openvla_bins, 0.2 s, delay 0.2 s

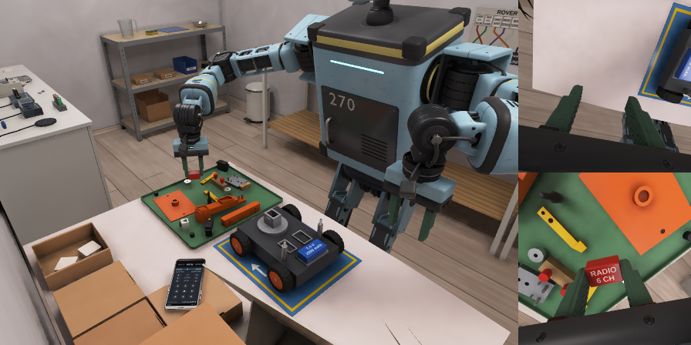R -222 0 1240, 1 86 50, -99 8 -12, 39. L 294 106 718, 2 86 51, -66 -37 65, 55. Base. Camera 1517, -2 -86 -51

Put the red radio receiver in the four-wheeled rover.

159 136 98 128 148 138 0 128 128 128 128 128 128 126 128 128 128
